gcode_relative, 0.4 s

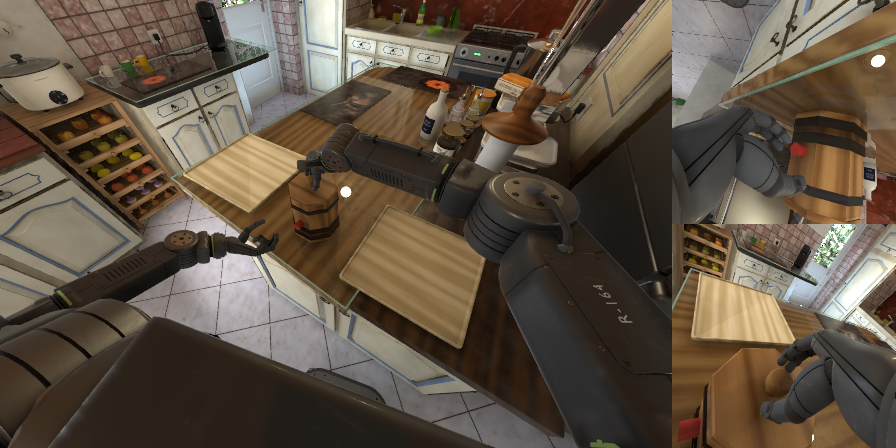R 558 234 194, -5 22 -97, 82 57 9, 46, tips 13 10 104, 20 69 106, 6 68 105, -9 34 52, -18 33 47. L 425 323 97, 92 -38 10, 21 68 70, 40, tips 12 -13 105, 20 -65 105, 5 -65 106, -8 -34 55, -18 -33 50. Base. Head 18 52. Camera 125 26 611, 58 19 -79, 31 -95 0

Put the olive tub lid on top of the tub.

T1 G91 G1 X-9.6 Y-16.0 Z31.5 A0.0 B0.0 C0.0 S46.6
T1 M100 (ring) 0.1 -1.1 1.6
T1 M100 (little) -0.6 0.2 0.9
T2 G91 G1 X0.1 Y0.3 Z-0.1
